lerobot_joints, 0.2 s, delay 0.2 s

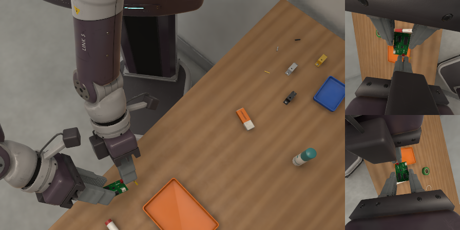R joints -14 38 38 57 54 49 14, 537 70 1045, 3 64 -77, 61 60 52, 34. L joints -21 20 38 100 -103 23 70, 497 110 1025, 53 20 -82, -62 -58 -54, 5. Torso joints 824. Camera 595 224 1695, -33 -6 -94, -14 99 -1
{"right_j1.pos": -14.0, "right_j2.pos": 38.0, "right_j3.pos": 37.8, "right_j4.pos": 57.2, "right_j5.pos": 54.4, "right_j6.pos": 48.5, "right_j7.pos": 13.8, "right_grip.pos": 36, "left_j1.pos": -21.3, "left_j2.pos": 20.3, "left_j3.pos": 38.3, "left_j4.pos": 99.9, "left_j5.pos": -103.3, "left_j6.pos": 23.1, "left_j7.pos": 69.8, "left_grip.pos": 5, "t1.pos": 824.0}

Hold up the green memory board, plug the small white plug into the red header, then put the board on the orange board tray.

{"right_j1.pos": -14.3, "right_j2.pos": 38.4, "right_j3.pos": 38.0, "right_j4.pos": 56.9, "right_j5.pos": 55.7, "right_j6.pos": 49.3, "right_j7.pos": 13.3, "right_grip.pos": 25, "left_j1.pos": -21.6, "left_j2.pos": 20.3, "left_j3.pos": 38.0, "left_j4.pos": 99.0, "left_j5.pos": -103.7, "left_j6.pos": 22.4, "left_j7.pos": 69.8, "left_grip.pos": 0, "t1.pos": 824.0}
